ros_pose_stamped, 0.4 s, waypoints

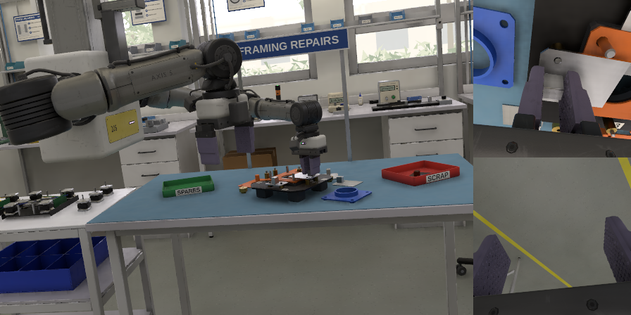R 470 -400 257, 0 0 -100, 47 88 0, 94. L 584 188 82, 0 0 -100, -86 52 0, 19. Base. Camera 679 -1313 412, -20 96 -18, 98 19 -12
right_pose: {position: {x: 0.4700, y: -0.4001, z: 0.2572}, orientation: {x: 0.243, y: 0.970, z: 0.002, w: 0.000}}
right_gripper: {position: 0.0940}
left_pose: {position: {x: 0.5838, y: 0.1879, z: 0.0819}, orientation: {x: 0.492, y: -0.871, z: 0.001, w: 0.002}}
left_gripper: {position: 0.0188}
base: {forward: 0.0000, left: 0.0000, turn_left: 0.000}

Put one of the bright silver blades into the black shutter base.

right_pose: {position: {x: 0.4700, y: -0.4003, z: 0.2570}, orientation: {x: 0.243, y: 0.970, z: 0.002, w: 0.000}}
left_pose: {position: {x: 0.5838, y: 0.1879, z: 0.0769}, orientation: {x: 0.492, y: -0.871, z: 0.001, w: 0.002}}
left_gripper: {position: 0.0328}
base: {forward: 0.0001, left: 0.0000, turn_left: 0.000}
